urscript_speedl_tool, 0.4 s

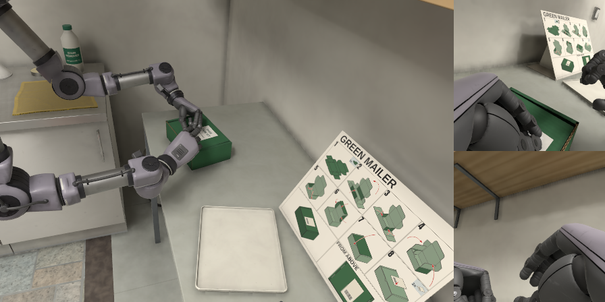R -82 580 864, 19 35 92, 61 -78 17, 21, tips 15 29 124, 22 64 126, 5 65 125, -11 40 66, -27 38 59. L -88 631 961, 4 71 -70, -99 13 8, 0, tips 15 -40 124, 21 -51 125, 5 -47 123, -12 -41 60, -27 -38 55. Base. Camera 722, 4 59 81, 100 -7 0

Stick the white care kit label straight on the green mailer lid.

speedl(in_tool([-0.008, 0.011, -0.019, 0.00, 0.00, 0.00]), a=5) # right
rq_move(170) # right
set_thumb([-0.001, -0.016, 0.000]) # right
set_index([0.003, 0.017, 0.000]) # right
set_middle([0.000, 0.017, 0.000]) # right
set_ring([0.000, 0.000, 0.000]) # right
set_little([0.000, 0.000, 0.000]) # right
speedl(in_tool([0.034, -0.004, -0.038, 0.00, 0.00, 0.00]), a=5) # left
rq_move(231) # left
set_thumb([-0.001, 0.034, 0.004]) # left
set_index([0.003, -0.032, 0.006]) # left
set_middle([0.000, -0.033, 0.005]) # left
set_ring([0.000, 0.003, 0.008]) # left
set_little([0.000, 0.001, 0.005]) # left
set_base([0.000, 0.000, 0.000])
